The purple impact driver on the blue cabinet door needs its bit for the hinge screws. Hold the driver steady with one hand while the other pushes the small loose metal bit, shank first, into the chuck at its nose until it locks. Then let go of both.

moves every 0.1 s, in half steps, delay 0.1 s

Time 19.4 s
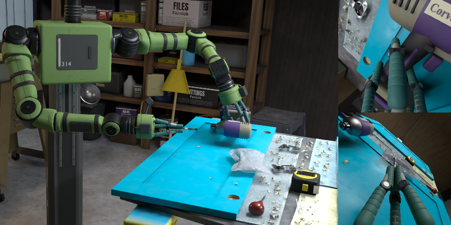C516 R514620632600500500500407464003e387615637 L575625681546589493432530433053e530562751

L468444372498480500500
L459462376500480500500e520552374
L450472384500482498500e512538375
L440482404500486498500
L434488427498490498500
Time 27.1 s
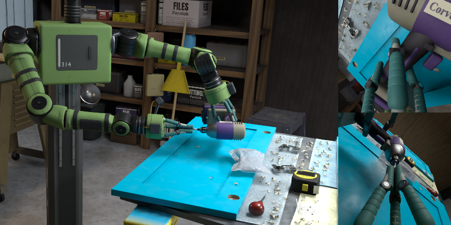C516 R523620631600501499501406465003e396611638 L559619653546589500443529423053e533573723

R485494505
hold
hold
hold
hold
R495496503500500500515
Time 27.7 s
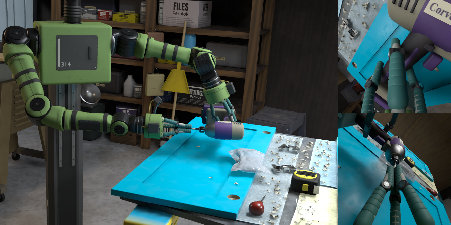C516 R522620632600501499501406465003e395613638 L559619653545589499442528424053e533573723

hold
R494498501
hold
R488498500
R474498501
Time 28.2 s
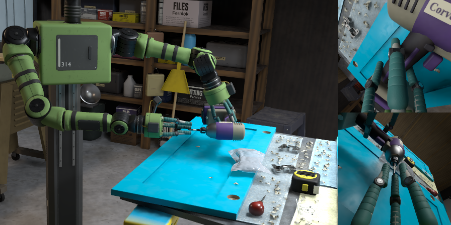C516 R521619632600501499501406465021e394613639 L559619653546589500444530423053e533574723

R456496503 L504488507
R435494501 L520484516500504502500
R421488502 L535482540500508502500
R413480501 L549484570498514502500
R413472503500500498540 L551488600498516502500
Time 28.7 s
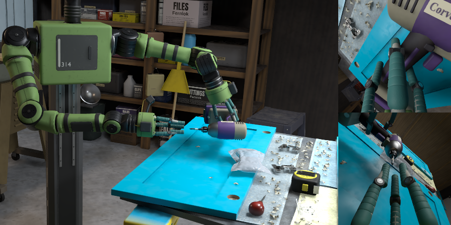C516 R514619632600501499501406465021e387619641 L562618654546589500442530424053e533573725

R417462504500500498540 L546492619498518502500
R421456504500498498540 L538498629500518502500
R427452502500498498529 L530506631502518502500
R439456500 L525520626502518500500
R453464501 L521534616502518500500
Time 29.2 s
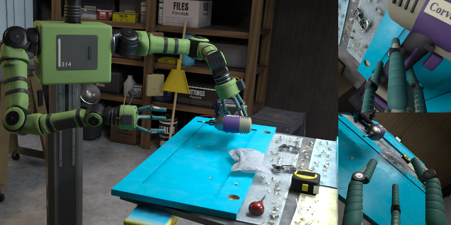C516 R497612632600501499500406465071e371626644 L572620677545589492432529432053e530561752

R470474502502500500500 L515548597500516500500
L508558572502514502500
R492492500 L503556544
L498546523
L498530511
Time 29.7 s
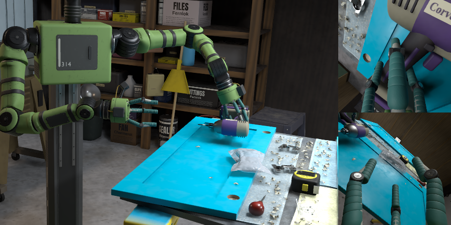C516 R493608632600501499501407464071e369626645 L575631693545589488426529439053e526555760

L495520503500500502500
L495512503
L495508503
L495504503
hold
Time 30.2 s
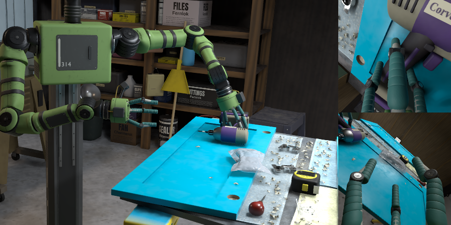C516 R493608632600501499501407464071e369626645 L576636693545589488426529439053e526556760

hold
L494496501
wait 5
R498500498
hold
hold
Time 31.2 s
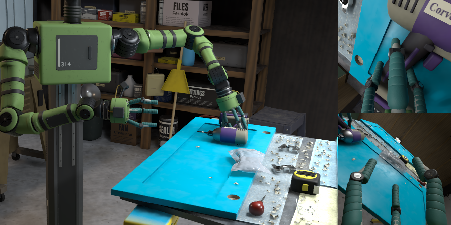C516 R493608632600501499500407464071e369626644 L575636693544589488426528439053e526556760

hold
hold
L496492501500500502500
hold
hold
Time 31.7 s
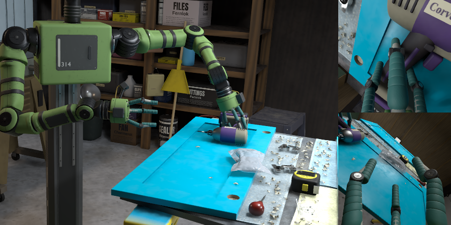C516 R493608632600501499501407464071e369626644 L575636694543589488426528439053e526556760

hold
L496490501500500502500
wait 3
L496492501500500502520
L498498500500500500500
hold
hold
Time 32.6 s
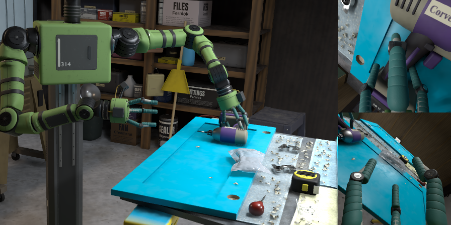C516 R492608632600501499500407464071e369626644 L575635693543589488426528439073e526556760

hold
L496498501502500498500
L490482502501500496500
L478462504
L471440508
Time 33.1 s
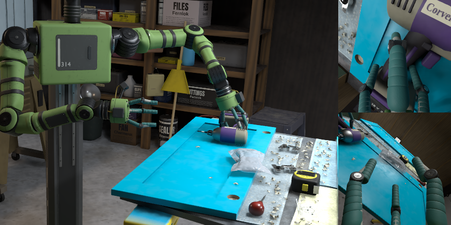C516 R492608632600501499500407464071e369626644 L574635694544589488426529439073e526556760

L465428509
L463420509
L461418510
L461416510
L461420510
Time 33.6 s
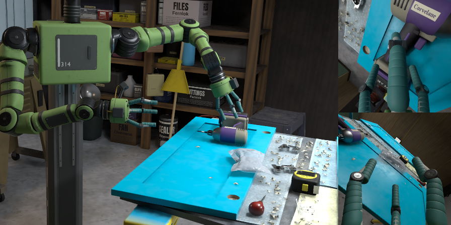C516 R492608632600501499500407464071e369626644 L567619696545589488426529439073e522549766

L465424509
L471434508
L479450506
L487466505
hold
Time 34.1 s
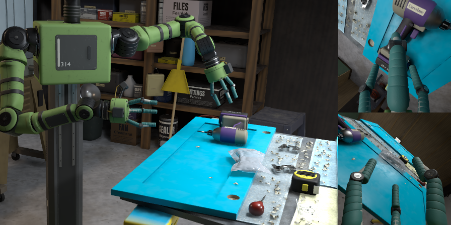C516 R492608632600501499500407464071e369626644 L561607697545589488426529439073e518545770

hold
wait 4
L502502500
hold
L504504497
L502502498
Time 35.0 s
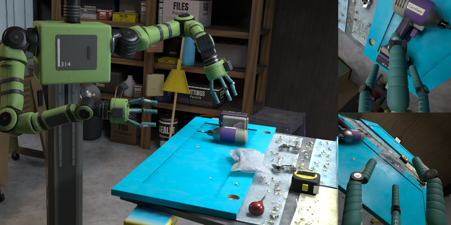C516 R492608632600501499500407464071e369626644 L561607697545589488426529439073e518545771

hold
L500500500
hold
hold
hold
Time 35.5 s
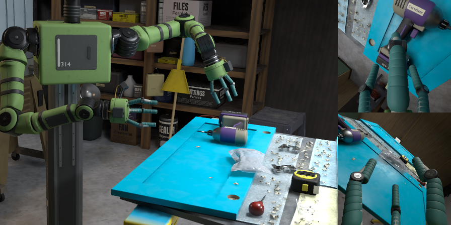C516 R492608632600501499500407464071e369626644 L562607697545589488426529439073e518545770

hold
hold
hold
hold
hold
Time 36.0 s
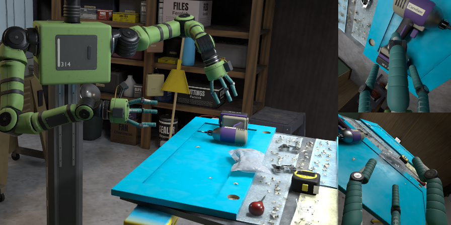C516 R492608632600501499500407464071e369626644 L562607697545589488426529439073e518545770

done
